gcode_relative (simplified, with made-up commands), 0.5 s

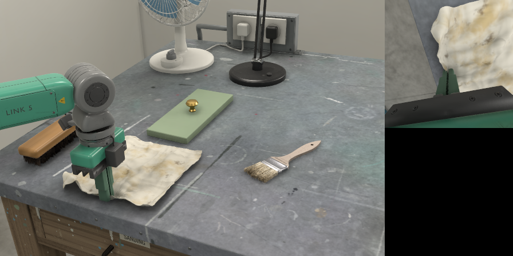R 437 36 14, 0 0 -100, -3 100 0, 2. Base. Camera 959 -566 563, -42 78 -47, 89 45 -5

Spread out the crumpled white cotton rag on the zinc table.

G91 G1 X-1.4 Y36.7 Z63.3 A-9.0 B-0.4 C0.0 S0.3
